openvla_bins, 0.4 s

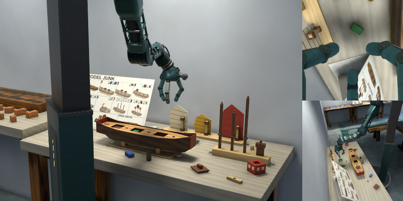R 87 -6 1872, -1 97 23, -96 5 -27, 48, tips 0 -32 152, 28 16 152, -28 16 152. Base. Camera 1377, 0 -97 -24

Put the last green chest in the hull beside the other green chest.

127 128 128 128 128 128 83 128 128 128 128 128 128 128 128 128 127 128 129
